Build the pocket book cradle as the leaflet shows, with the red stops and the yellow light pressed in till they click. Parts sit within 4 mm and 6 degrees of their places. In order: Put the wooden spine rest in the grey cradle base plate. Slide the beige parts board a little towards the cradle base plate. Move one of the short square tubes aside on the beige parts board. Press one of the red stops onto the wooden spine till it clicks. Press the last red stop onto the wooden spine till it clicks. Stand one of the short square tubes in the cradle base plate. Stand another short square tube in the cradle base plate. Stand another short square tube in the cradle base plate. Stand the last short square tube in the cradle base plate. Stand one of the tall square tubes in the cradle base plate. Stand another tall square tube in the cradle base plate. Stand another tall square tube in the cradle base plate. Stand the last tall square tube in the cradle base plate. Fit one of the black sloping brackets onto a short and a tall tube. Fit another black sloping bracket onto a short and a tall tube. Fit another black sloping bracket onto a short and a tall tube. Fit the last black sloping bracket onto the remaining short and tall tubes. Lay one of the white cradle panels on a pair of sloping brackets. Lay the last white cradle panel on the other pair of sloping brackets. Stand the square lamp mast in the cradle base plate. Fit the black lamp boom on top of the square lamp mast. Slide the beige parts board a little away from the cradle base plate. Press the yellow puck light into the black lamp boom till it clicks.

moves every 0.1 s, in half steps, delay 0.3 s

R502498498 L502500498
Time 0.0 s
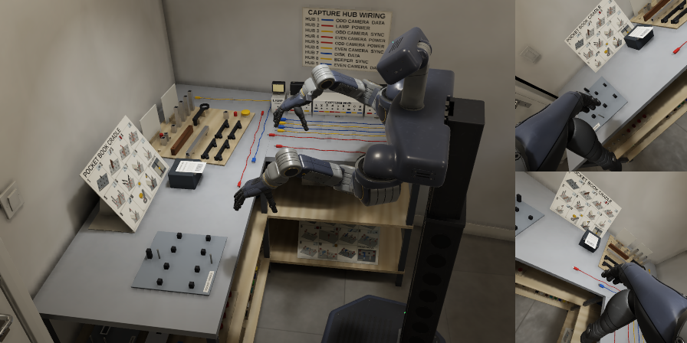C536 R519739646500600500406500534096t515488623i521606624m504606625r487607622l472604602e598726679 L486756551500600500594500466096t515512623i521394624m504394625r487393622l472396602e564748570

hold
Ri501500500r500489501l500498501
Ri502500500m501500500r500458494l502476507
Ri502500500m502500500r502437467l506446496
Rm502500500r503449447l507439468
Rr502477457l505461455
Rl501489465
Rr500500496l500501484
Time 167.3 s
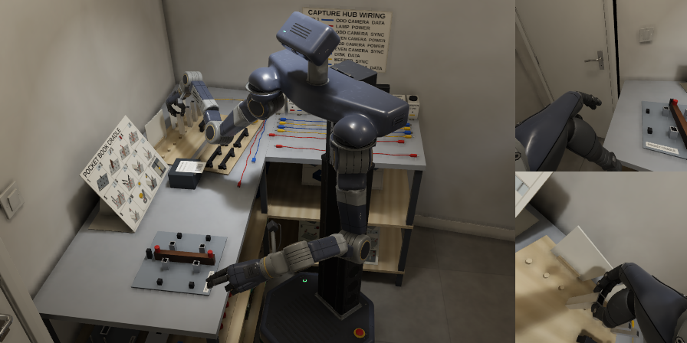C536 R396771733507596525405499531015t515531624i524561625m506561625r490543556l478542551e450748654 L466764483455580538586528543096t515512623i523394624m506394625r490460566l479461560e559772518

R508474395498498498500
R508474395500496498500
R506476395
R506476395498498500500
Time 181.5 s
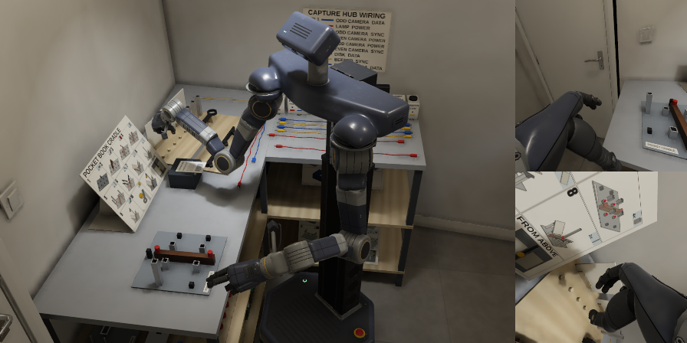C536 R387774706518582554405502530038t515520624i524573625m507573625r490540566l478539560e459763631 L466764483455580538586528543096t515512623i523394624m506394625r490460566l479461560e559772518

R516498603506504501500
R516498603506502499500
R514498605508502498500
R514498603508502500500
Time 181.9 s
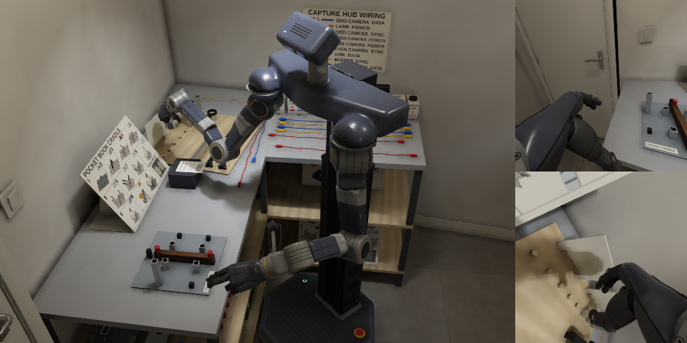C536 R391774729521579557405502532038t515520624i524573625m507573625r490540566l478539560e455758641 L466764483455580538586528543096t515512623i523394624m506394625r490460566l479461560e559772518

R515500599506502501500
R516508581504502501500
R513516559504500499500
R508512531
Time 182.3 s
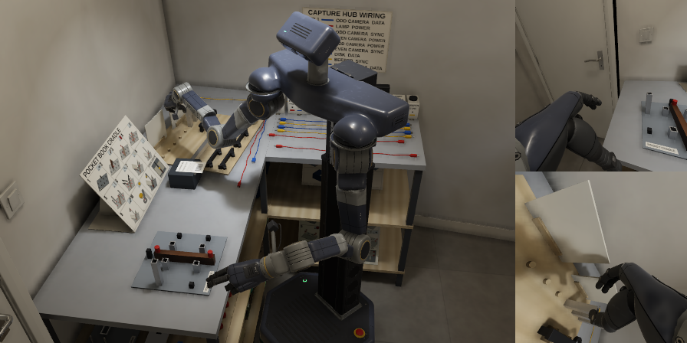C536 R394774752523576560406501535038t515520624i524573625m507573625r490540566l478539560e452750654 L466764483455580538586528543096t515512623i523394624m506394625r490460566l479461560e559772518

hold
hold
hold
hold
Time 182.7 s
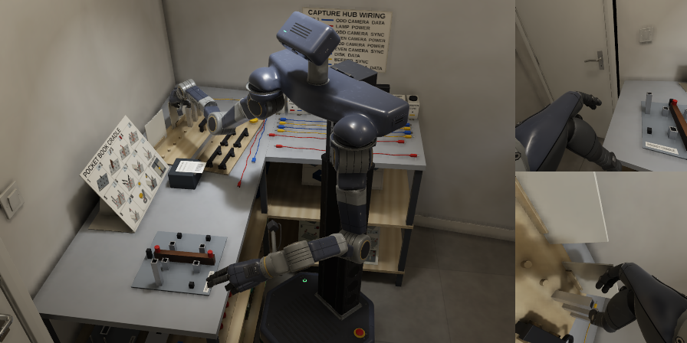C536 R397777766524575562406501535038t515520624i524573625m507573625r490540566l478539560e452743663 L466764483455580538586528543096t515512623i523394624m506394625r490460566l479461560e559772518

hold
R504500497
hold
R504498497
hold
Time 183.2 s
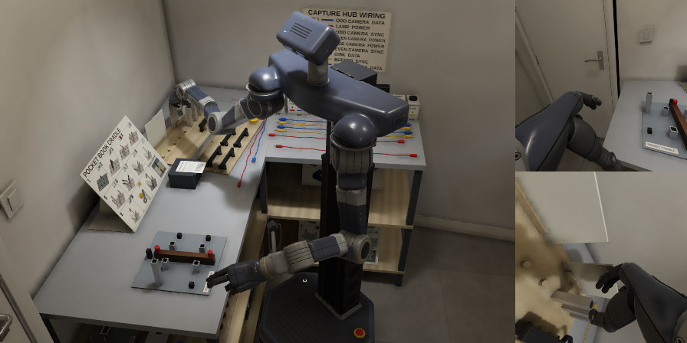C536 R397777766524575562406501535038t515520624i524573625m507573625r490540566l478539560e452743663 L466764483455580538586528543096t515512623i523394624m506394625r490460566l479461560e559772518

hold
hold
R508514511500498502500
R513528524
R513528526502498502500
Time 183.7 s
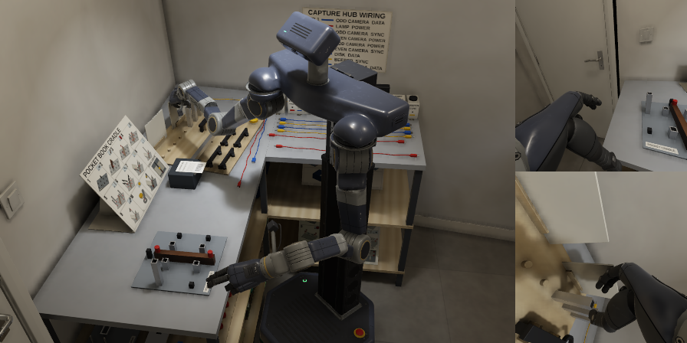C536 R397777765524575562406501535038t515520624i524573625m507573625r490540566l478539560e452744663 L466764483455580538586528543096t515512623i523394624m506394625r490460566l479461560e559772518

R510520520
R509518517
R507514515
R505508507
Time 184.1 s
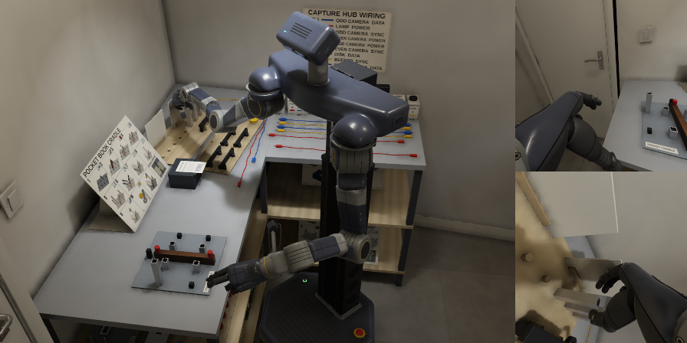C536 R398782769523574563406500534038t515520624i524573625m507573625r490540566l478539560e454742666 L466764483455580538586528543096t515512623i523394624m506394625r490460566l479461560e559772518

hold
hold
Rt500504500i500496500m500496500
Rt500512500i500488500m500488500
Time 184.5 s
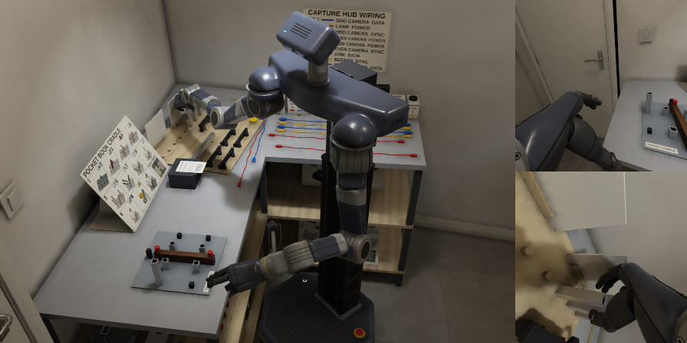C536 R399785772523574563406500534038t515520624i524573625m507573625r490540566l478539560e455740668 L466764483455580538586528543096t515512623i523394624m506394625r490460566l479461560e559772518

Ri500488500m500488500
Rt500511500i500488500m500488500
Rt500503500i500494500m500495500
Rt500503499i499499499m499499499
Rt501511496i499497498m499497497r500500497l501501498
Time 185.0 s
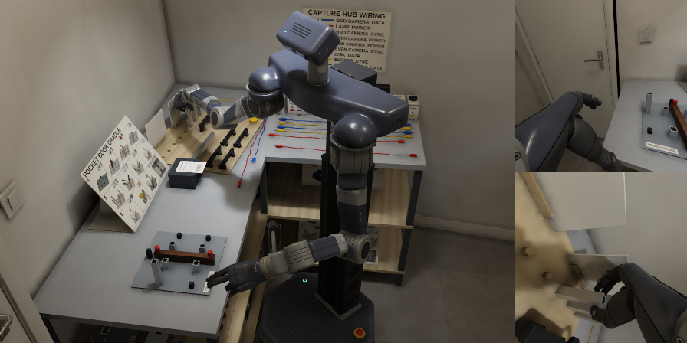C536 R399785772522574563406500534019t515529624i524564626m507564625r490540566l478539560e455740668 L466764483455580538586528543096t515512623i523394624m506394625r490460566l479461560e559772518

Rt502517494i498494497m499494496
R504496501r500500497l501500497
R504486499t501516495i499491497m500491497r500500497l500500497
R502472500r500500497
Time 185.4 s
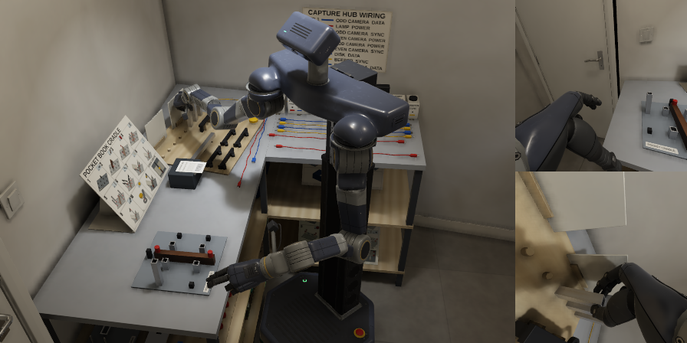C536 R399785772522574563406500534017t515530624i524562625m506562625r490540566l479539559e455740668 L466764483455580538586528543096t515512623i523394624m506394625r490460566l479461560e559772518

R502464500r500500497l500500498
R502462500r500500497l501501498
R502474500
R504488499r500501497l500501498
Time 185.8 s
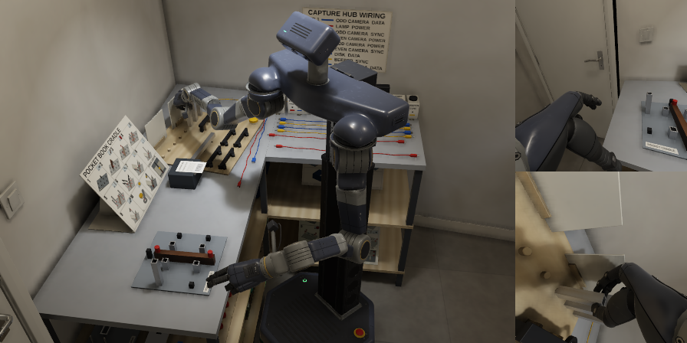C536 R399783772522574563406500534015t515531624i524562625m506561625r490540561l479540556e454740668 L466764483455580538586528543096t515512623i523394624m506394625r490460566l479461560e559772518

hold
Rl500500498
R503498495500498500500
R506490468500492500500r499501499l500501499
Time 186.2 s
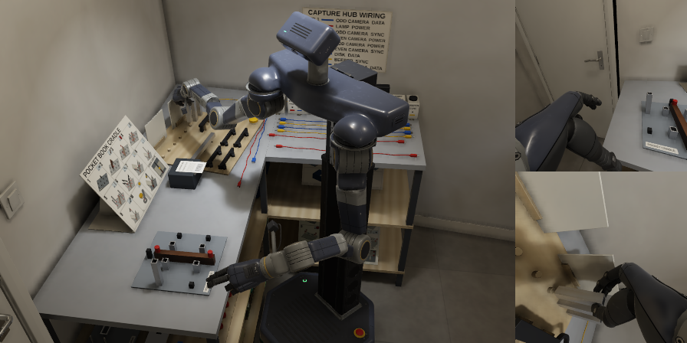C536 R399778772522574563406500534015t515531624i524561625m507561625r491540558l479541553e454740668 L466764483455580538586528543096t515512623i523394624m506394625r490460566l479461560e559772518

R510480435500484500500
R511474410500478500500
R514470402500474500500r500502499
R513470400500474500500
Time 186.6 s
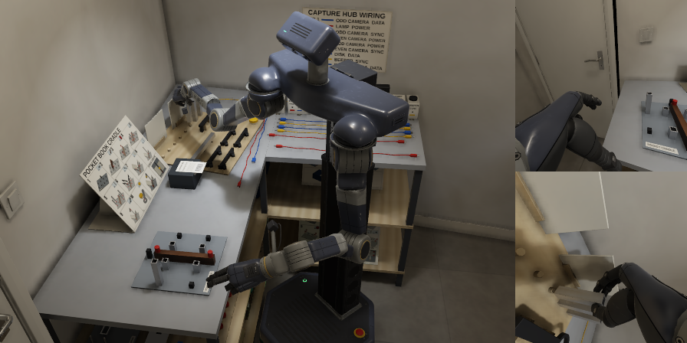C536 R400777770521574564405500531015t515531624i524561625m507561625r490541557l479541552e454743665 L466764483455580538586528543096t515512623i523394624m506394625r490460566l479461560e559772518

R513470400500474500500
R513470400498474500500
R513472400498474500500
R513472398498474500500
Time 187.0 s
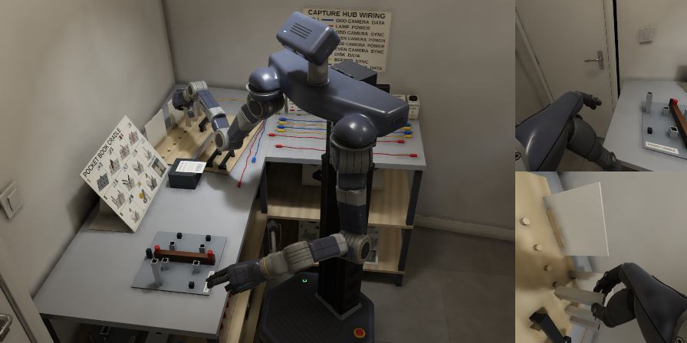C536 R401771749509574567401499514015t515531624i524561625m507561625r490543556l478542551e459757652 L466764483455580538586528543096t515512623i523394624m506394625r490460566l479461560e559772518

R513470398500474500500
R513472400500474500500
R513474400498476498500
R513478398498474498500
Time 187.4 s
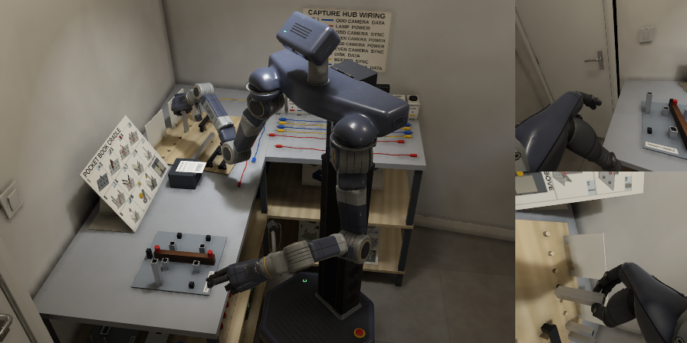C536 R403765727495574567400499494015t515531624i524561625m507561625r490543556l478542551e466765642 L466764483455581538586528543096t515512623i523394624m506394625r490460566l479461560e559772518

R513480398500474500500
R513484398500474500500
R513486398498474500500
R513490398498472500500
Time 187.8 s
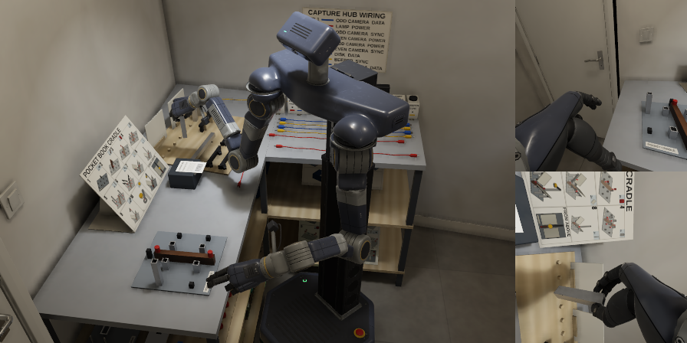C536 R404760705482574565403499475015t515531624i524561625m507561625r490543556l478542551e473769635 L466764483455580538586528543096t515512623i523394624m506394625r490460566l479461560e559772518

R512492396498472500500
R513496398500474500500
R513498398500474498500
R511502398498472498500
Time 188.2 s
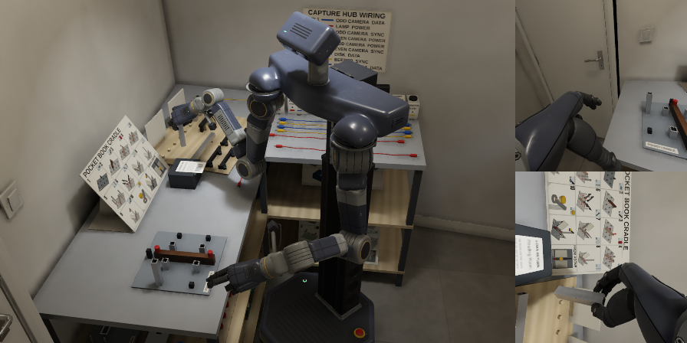C536 R406757683469573561410499456015t515531624i524561625m507561625r490543556l478542551e481772629 L466764483455580538586528543096t515512623i523394624m506394625r490460566l479461560e559772518

R511504398498472500500
R513508400500474500500
R513510400500474500500
R511512400500474500500
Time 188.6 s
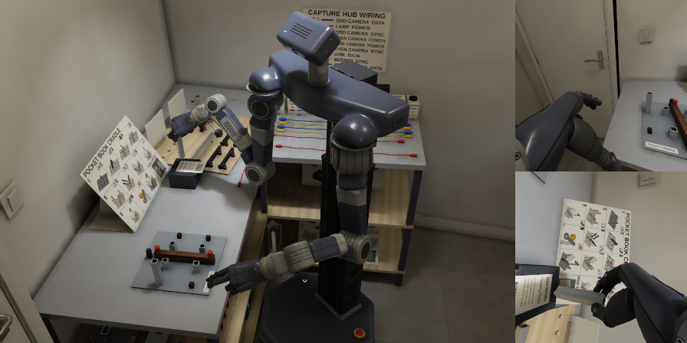C536 R407757660458574553421499439015t515531624i524561625m507561625r490543556l478542551e489774624 L466764483455580538586528543096t515512623i523394624m506394625r490460566l479461560e559772518

R512516402498474500500
R512520402498472500500
R512522402500472502500
R512522402500474502500
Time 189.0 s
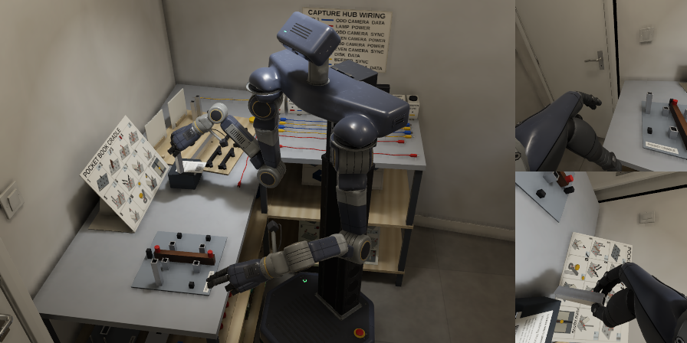C536 R409759637448573544434499425015t515531624i524561625m507561625r490543556l478542551e500774621 L466764483455580538586528543096t515512623i523394624m506394625r490460566l479461560e559772518

R512522402498474500500
R510522404498474500500
R510522404500474500500
R510522402500474500500
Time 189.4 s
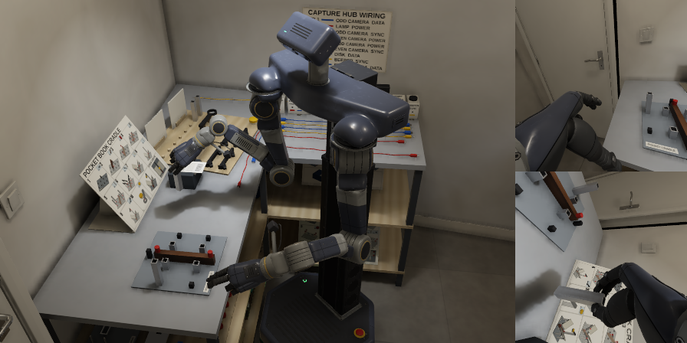C536 R411764615440573533451499413015t515531624i524561625m507561625r490543556l478542551e510773621 L466764483455580538586528543096t515512623i523394624m506394625r490460566l479461560e559772518

R510522404498474500500
R511522408498474500500
R509526419500478502500
R505536450500486502500
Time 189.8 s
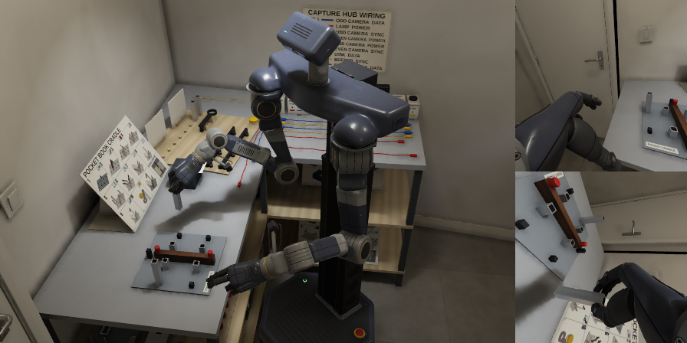C536 R412768596436573523466499406015t515531624i524561625m507561625r490543556l478542551e511773623 L466764482455580538586528543096t515512623i523394624m506394625r490460566l479461560e559772518

R504542481
R504528497498498500500
R502510502
hold
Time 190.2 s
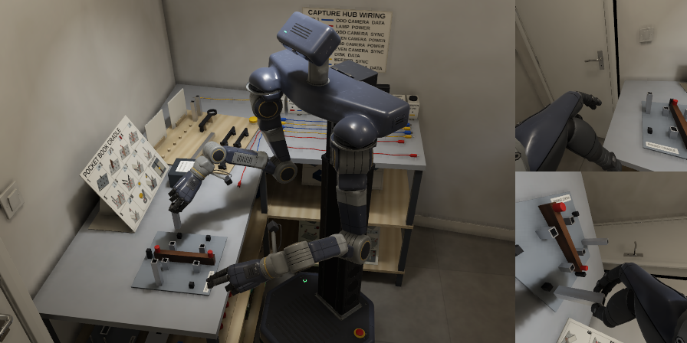C536 R413775576432573511483500401015t515531624i524561625m507561625r490543556l478542551e510773625 L466764482455580538586528543096t515512623i523394624m506394625r490460566l479461560e559772518

hold
hold
hold
R501498504
hold
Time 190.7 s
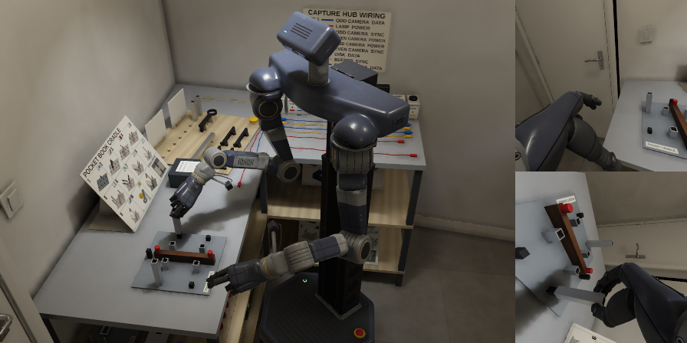C536 R413779575432573510484499401015t515531624i524561625m507561625r490543556l478542551e512772626 L466764482455580539586528543096t515512623i523394624m506394625r490460566l479461560e559772518

R500498502
hold
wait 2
R500502500500498500500
R500508500
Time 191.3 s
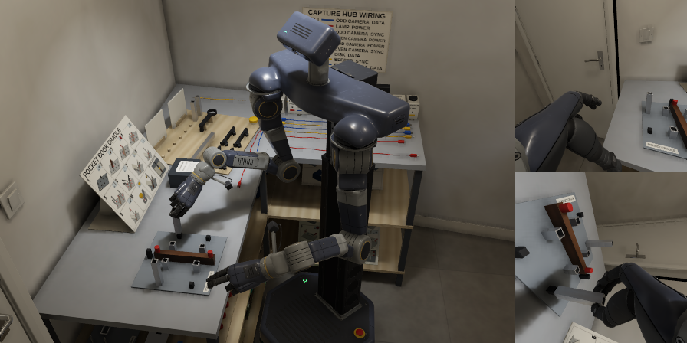C536 R413779575432573510484499401015t515531624i524561625m507561625r490543556l478542551e512772625 L466764482455580539586528543096t515512623i523394624m506394625r490460566l479461560e559772518

R500510502
R502510502
R500508502
R500508502
R502508502
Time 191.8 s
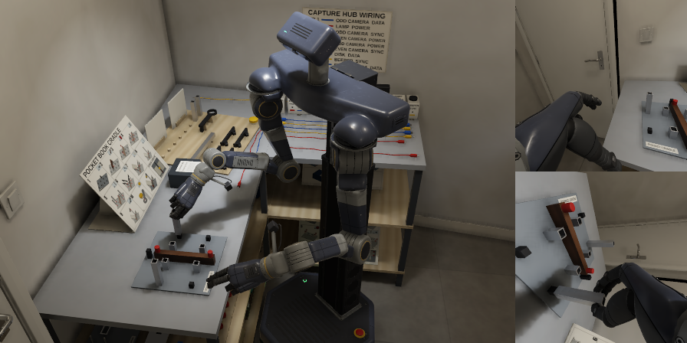C536 R413780575432573510485499401015t515531624i524561625m507561625r490543556l478542551e513772625 L466764482455580539586528543096t515512623i523394624m506394625r490460566l479461560e559772518

R502510502
R500510502t502515495i498491497m499491495
R500508502
R502508502
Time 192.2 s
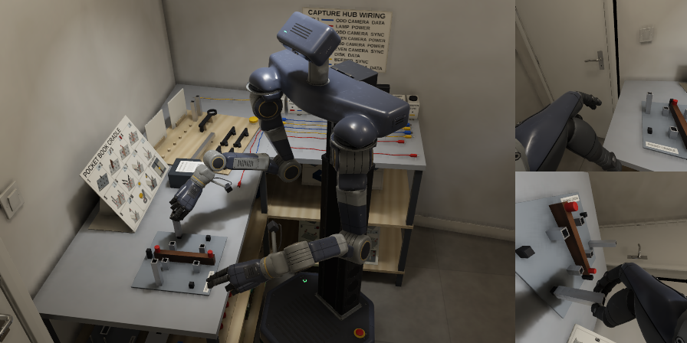C536 R413782575432573510485499401015t515531624i524561625m507561625r490543556l478542551e514772626 L466764482455580539586528543096t515512623i523394624m506394625r490460566l479461560e559772518

R502508502
R500508502
R500508502
hold
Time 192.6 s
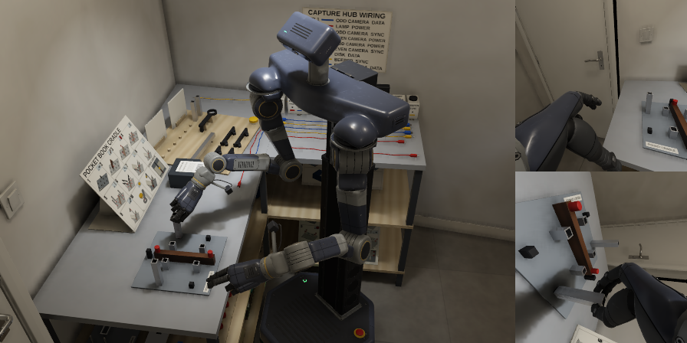C536 R413785575432573510485499401015t515531624i524561625m506561625r490543556l478542551e515772626 L466764482455580539586528543096t515512623i523394624m506394625r490460566l479461560e559772518

hold
hold
Rt501508498i499496499m500496498
Rt501500500i500500501m500499500
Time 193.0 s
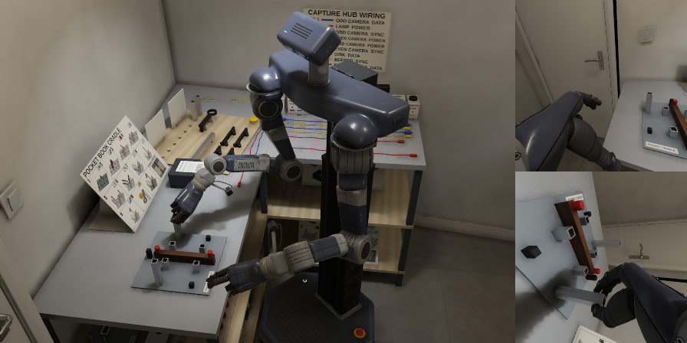C536 R413786575432572510485499401015t515531624i524561625m506561624r490543556l478542551e515772626 L466764482455580539586528543096t515512623i523394624m506394625r490460566l479461560e559772518

Rt500498500i500502500m500501500
Rt500497500i500503500m500503500
Rt500497500i500504499m500504500
Rt500495500i500506500m500506500r500499502l500499501
Rt500497500i500505500m500505500r500496503l500500503
Rm500504500r500499505l500499504
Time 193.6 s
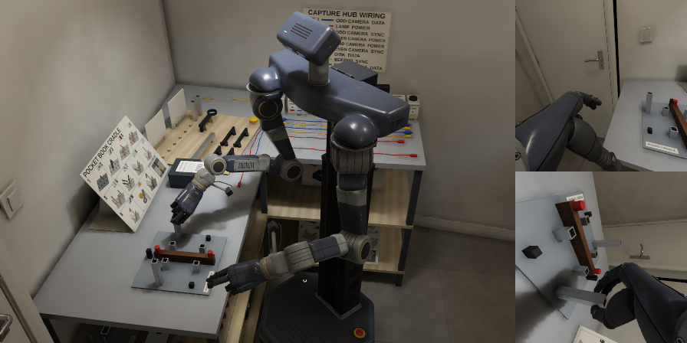C536 R413786575432573510485499401020t515528624i524563625m506563625r490543556l478542551e515772626 L466764482455580539586528543096t515512623i523394624m506394625r490460566l479461560e559772518

R502500500i500502500r500499503
Rt500499500r500501505l501497504
R500486502l501498503
R500462502r500501503l501499503
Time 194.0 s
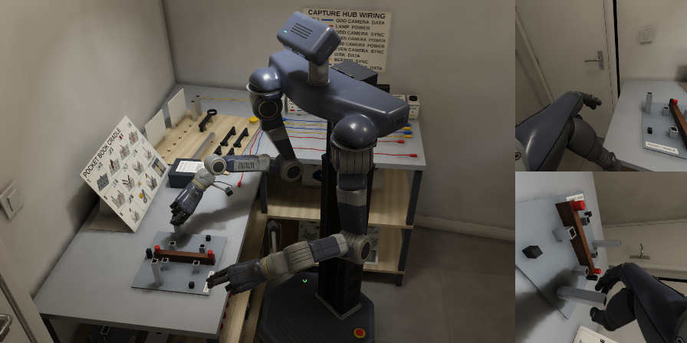C536 R413786575432573510485499401030t515525624i524569625m506569625r490541560l478541555e515772626 L466764482455580538586528543096t515512623i523394624m506394625r490460566l479461560e559772518

R501446514500502500500t500496500i500503500m500504500r500500502
R499442535500508500500l500500501
R496454562500516500500i500503500l500500501
R494472585500522500500r500499501
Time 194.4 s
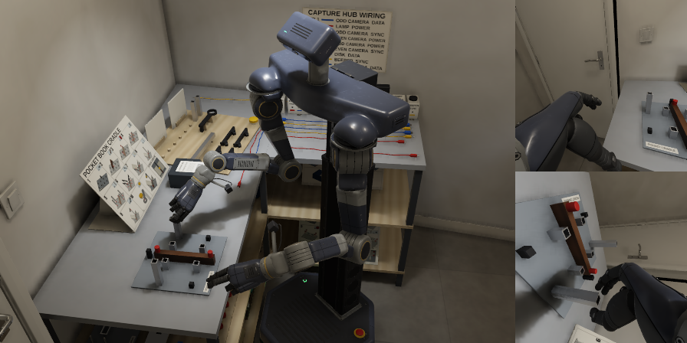C536 R413781575432573509485499401031t515524624i524570625m506570625r490541564l479539558e514772626 L466764482455580539586528543096t515512623i523394624m506394625r490460566l479461560e559772518

R493486599500526500500
R493490603500526498500
R493490603500526498500
R492488604500528500500
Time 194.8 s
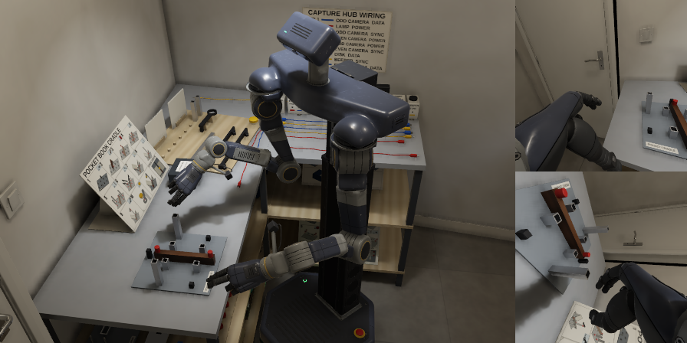C536 R412773590434573518472499404038t514520624i524573625m506573625r490541565l479539559e514772624 L466764482455580539586528543096t515512623i523394624m506394625r490460566l479461560e559772518

R492490604500528500500
R492488604500526500500
R493488603500526500500
R493488603500528500500
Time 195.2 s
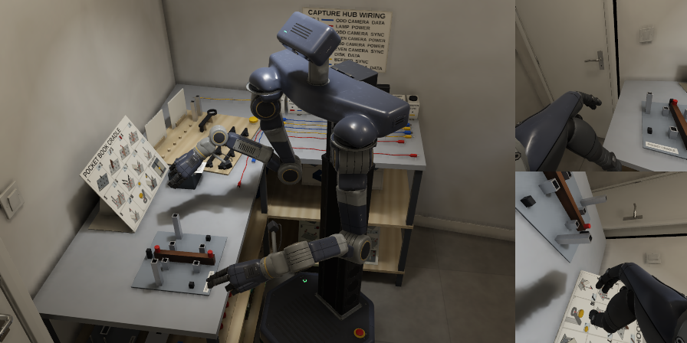C536 R411771613439573531454498411038t514520624i524573625m506573625r490540566l479539560e516771621 L466764482455580539586528543096t515512623i523394624m506394625r490460566l479461560e559772518

R492490604502528500500
R492490604502526500500
R492488604500526500500
R492488604500528500500
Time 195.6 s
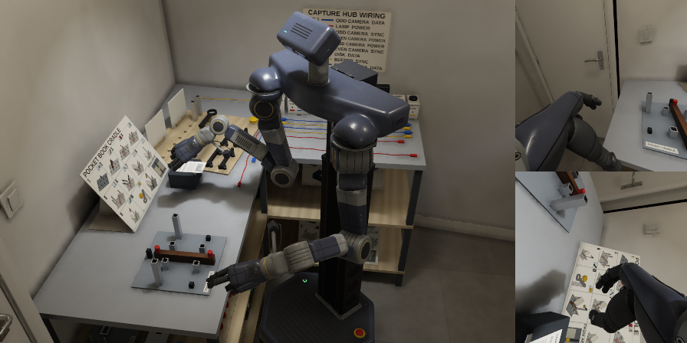C536 R409768636447573542437498423038t514520624i524573625m506573625r490540566l479539560e512773619 L466764482455580539586528543096t515512623i523394624m506394625r490460566l479461560e559772518

R492488604500528498500
R493488603500526498500
R493488603500526500500e444496525
R492490604500528500500e449494530
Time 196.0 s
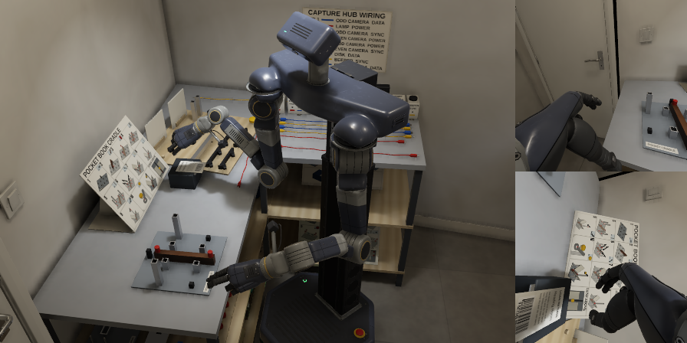C536 R408766659456574552422498437038t514520624i524573625m506573625r490540566l479539560e500774619 L466764483455580538586528543096t515512623i523394624m506394625r490460566l479461560e559772518

R492488604502528500500
R491488602502526500500
R491488602500526500500
R493488603500526500500
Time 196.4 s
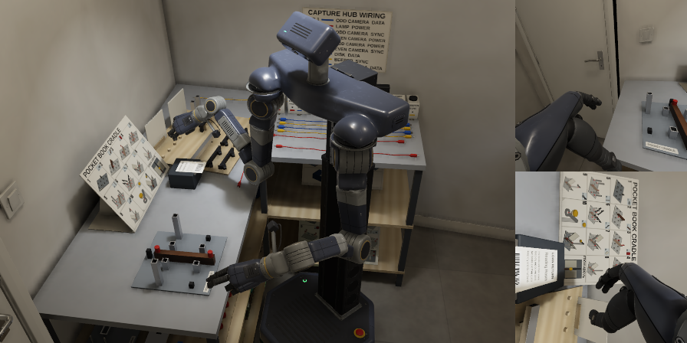C536 R406764682468574559411499454038t514520624i524573625m506573625r490540566l479539560e487773625 L466764483455580538586528543096t515512623i523394624m506394625r490460566l479461560e559772518

R493488603500526500500
R492488604500528502500
R492486604502528502500
R493486601502526500500
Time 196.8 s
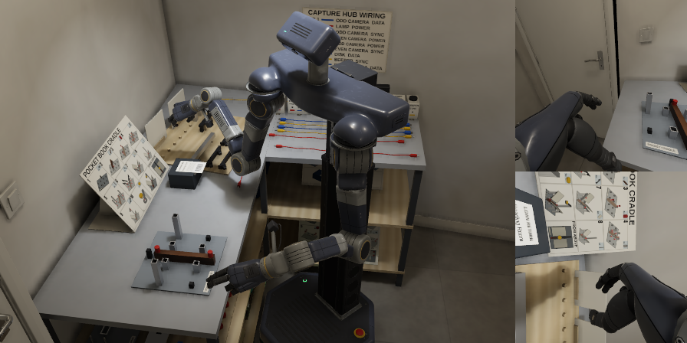C536 R405762705481575564404500472038t514520624i524573625m506573625r490540566l479539560e475770633 L466764483455580538586528543096t515512623i523394624m506394625r490460566l479461560e559772518

R493488591500524500500
R494490576500520500500
R496492552502512500500
R500496520502506502500
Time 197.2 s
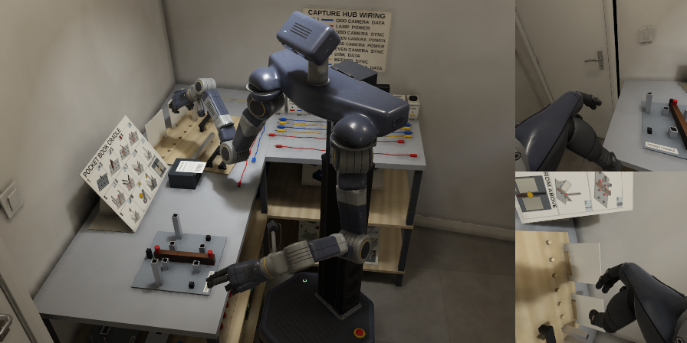C536 R404760727494575566400500492038t514520624i524573625m506573625r490540566l479539560e464763643 L466764483455580538586528543096t515512623i523394624m506394625r490460566l479461560e559772518

R502498502
hold
hold
hold
